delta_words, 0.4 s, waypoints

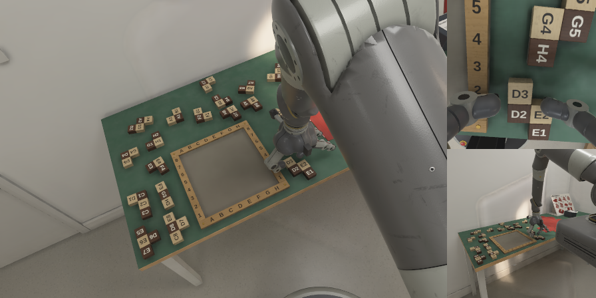R 119 749 436, 2 100 1, 89 -2 46, 43, tips 0 -35 158, 30 125 157, 0 31 160, -30 125 157. Base. Camera 775, -10 83 55, 99 12 0

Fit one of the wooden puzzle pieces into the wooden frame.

R down 10 tipaway 0 close 14t500507500i500500499m500493500r500500499 B500500500
